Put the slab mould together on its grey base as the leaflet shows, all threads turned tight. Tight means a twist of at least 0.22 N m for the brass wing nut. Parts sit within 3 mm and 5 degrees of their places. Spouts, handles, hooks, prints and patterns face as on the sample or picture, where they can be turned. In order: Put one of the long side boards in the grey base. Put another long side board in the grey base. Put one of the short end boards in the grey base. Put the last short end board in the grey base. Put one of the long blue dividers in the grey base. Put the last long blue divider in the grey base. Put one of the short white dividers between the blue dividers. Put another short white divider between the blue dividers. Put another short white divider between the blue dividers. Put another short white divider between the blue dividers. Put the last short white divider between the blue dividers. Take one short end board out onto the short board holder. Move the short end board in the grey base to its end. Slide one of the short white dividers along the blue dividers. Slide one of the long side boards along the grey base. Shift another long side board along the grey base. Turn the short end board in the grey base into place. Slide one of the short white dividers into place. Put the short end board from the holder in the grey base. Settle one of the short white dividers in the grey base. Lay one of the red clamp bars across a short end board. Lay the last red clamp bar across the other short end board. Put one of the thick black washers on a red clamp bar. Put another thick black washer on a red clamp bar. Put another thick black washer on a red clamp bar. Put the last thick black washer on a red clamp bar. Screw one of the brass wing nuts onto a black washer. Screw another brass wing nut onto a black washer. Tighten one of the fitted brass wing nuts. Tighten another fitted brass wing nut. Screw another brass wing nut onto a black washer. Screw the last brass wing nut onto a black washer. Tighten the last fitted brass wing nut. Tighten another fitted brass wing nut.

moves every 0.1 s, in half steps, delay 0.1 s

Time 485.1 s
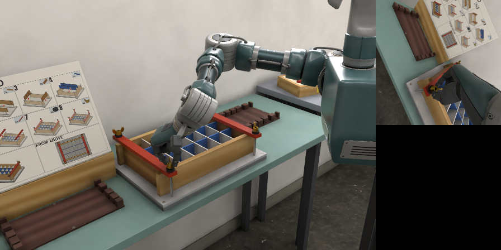C526 R483637476510597523409500541004t515532625i516559626m507544568r490542561l479540555e523577534

hold
R501500497
Rt501508498i501493498m500500499r500500499l500500499
hold
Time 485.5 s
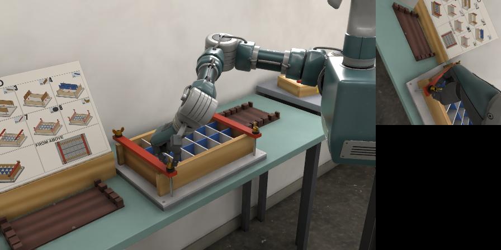C526 R483636476510597523409499541004t515533625i516559626m507544568r490542561l479540555e523577534

hold
Rr500500499
hold
Rt500506498i500495498
R504500499497498505500t500502499i500498499
R506500500493498513500t500499500i500501500
R508500500491498518500t500499500i500501500
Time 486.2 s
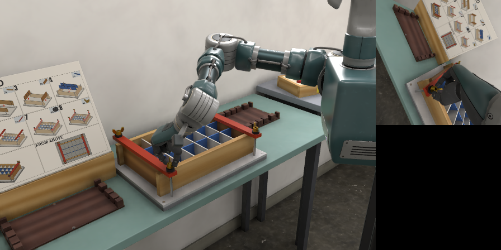C526 R483637476507597522408498540005t515532625i516559626m507544567r490542559l478540554e523577535

R510502499488498523500t500498500i500502500
R512502498488498523500t500497500i500502500
R513502500488498523500t500495500i499505500m500500501r500500501l500500501
R508502500490498520500t500491500i499510499m500500502r500499503l500500502
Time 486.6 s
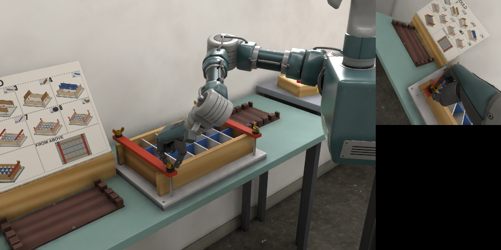C526 R484637476491599514409486539009t515530625i516563626m507544567r490542559l478540554e525579540

R509502501491498518500t500494500i500510499m500501503r500499505l500500503
R519502507495492510500i500506499m499501503r500499505
R530502516499484503500i500501500m499500502r500499503l500500502
R535500512500480500500i500498500m500499504r500500502e521490533
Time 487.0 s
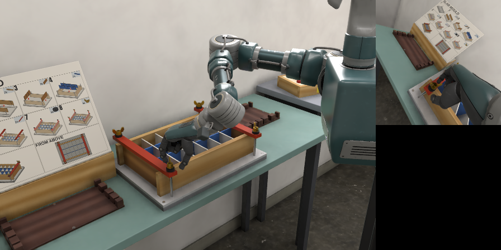C526 R486637477480598507409479536021t515523625i515573625m506545570r490540565l478540557e527581545

R537500499500480500500l500500501
R532498482500480500500i500495500
R522498470502480499500i500494500
R506500465502478499500t500501500i500493500l501499502
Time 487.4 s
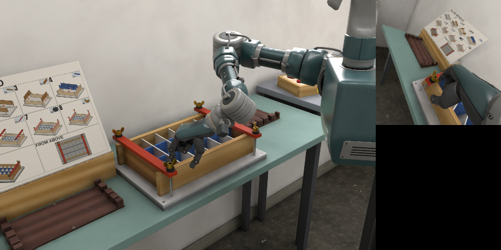C526 R493637477479598504405479522022t515523625i514575626m507544574r490540566l478540558e530579550

R491500465500478500500i501492499
R476500476500478500500l501499501
R465500490500478500500i501497499
R463500508500480500500i501501500e519494534
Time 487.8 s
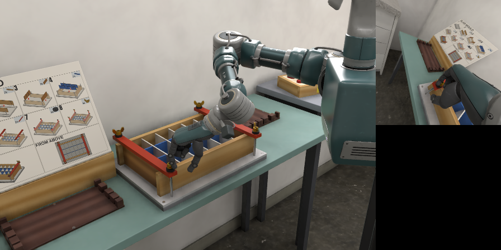C526 R490637471479598502402479506016t515523625i515565625m507544574r490540566l479539560e530579550

R467500523498480501500i500503501e528494543
R481500533498480501500i500506501
R494500542500480500500i499507501
R509500541500480500500i499506501
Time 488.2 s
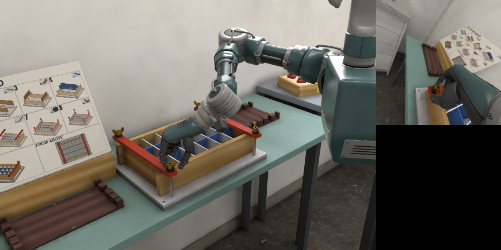C526 R484637476479598498403479490017t515524625i516566625m507544574r490540566l479539560e535578558

R524500536500480500500i498504500
R536500520500480500500
R539500503500480500500
R533500485500480500500i500496500
